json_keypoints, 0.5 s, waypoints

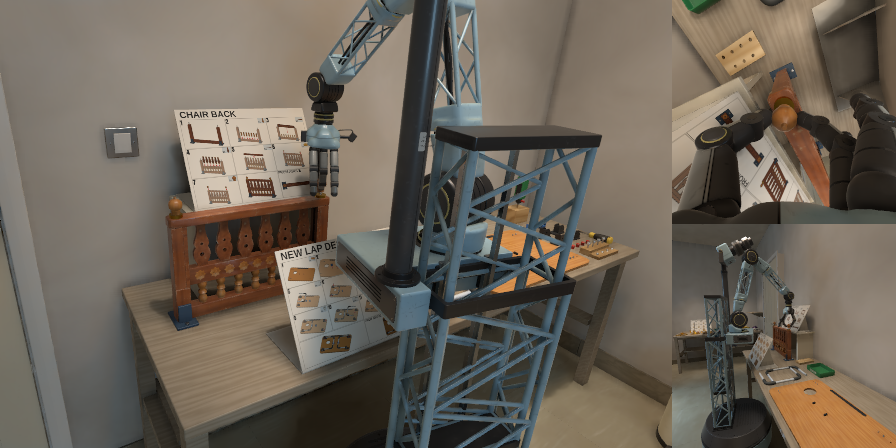R 518 143 1098, -1 0 -100, -96 27 1, 29, tips 0 -27 175, 30 94 176, 0 25 177, -30 94 176. Base. Camera -726 640 1469, 85 -38 -35, -39 -92 6
{"arm": {"points": [519.0, 142.5, 1218.5, 541.4, 136.2, 1098.2, 494.1, 149.2, 1098.7], "thumb": [0.0, -27.2, 175.2], "index": [30.3, 94.5, 176.5], "middle": [0.0, 25.2, 177.5], "ring": [-30.3, 94.2, 176.4]}, "base": [0.0, 0.0, 0.000]}

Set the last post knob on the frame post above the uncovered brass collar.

{"arm": {"points": [519.3, 142.7, 1213.3, 534.4, 138.4, 1093.1, 501.7, 147.5, 1093.5], "thumb": [0.0, -15.0, 171.4], "index": [30.3, 95.1, 176.1], "middle": [0.0, 7.3, 171.6], "ring": [-30.3, 94.1, 176.4]}}
